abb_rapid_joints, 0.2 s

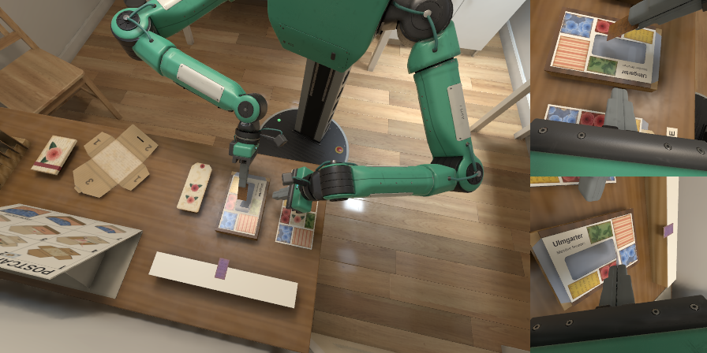R joints 84 22 -98 112 -143 72 -8, 595 35 112, 65 24 -72, 68 24 69, 0. L joints 43 45 -47 112 -105 70 -20, 570 136 85, 21 -58 -79, -94 -34 1, 0. Torso joints 620. Base. Camera 803 240 781, -35 -22 -91, -52 85 0
T_ROB_R: MoveAbsJ [83.9,22.1,-98.3,112.4,-143.1,71.6,-8.0], vmax, fine, tool0;
T_ROB_R: g_MoveTo 0.0;
T_ROB_L: MoveAbsJ [43.4,44.8,-46.7,111.7,-104.6,70.3,-19.9], vmax, fine, tool0;
T_ROB_L: g_MoveTo 0.0;
Set_torso [619.5];
Set_base [0.0,0.0,0.0];

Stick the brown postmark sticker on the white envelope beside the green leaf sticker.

T_ROB_R: MoveAbsJ [82.8,18.9,-98.1,115.1,-141.7,76.6,-4.9], vmax, fine, tool0;
T_ROB_L: MoveAbsJ [44.5,42.4,-47.7,110.7,-106.1,70.8,-18.6], vmax, fine, tool0;
